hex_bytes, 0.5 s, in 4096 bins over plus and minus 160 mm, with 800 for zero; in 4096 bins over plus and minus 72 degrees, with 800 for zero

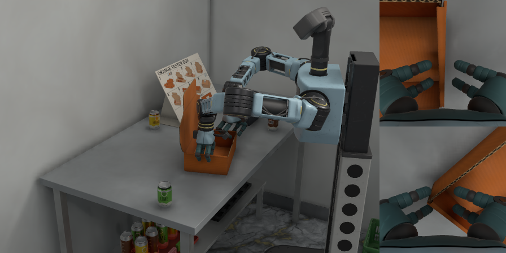R 180 868 1955, 0 100 0, -80 0 -59, 34, tips 19 -25 109, 19 25 109, -19 25 110, -19 -25 110. L 57 867 1729, -2 100 -5, -22 -5 -97, 33, tips 19 25 109, 19 -24 109, -19 -24 109, -19 24 109. Base. Camera 922, 0 38 92, 100 0 0

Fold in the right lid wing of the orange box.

3496C665A6588F9730B218008008008008008008008008008008008007964BA6B58307F892EB38800800800800800800800800800800800800800800800
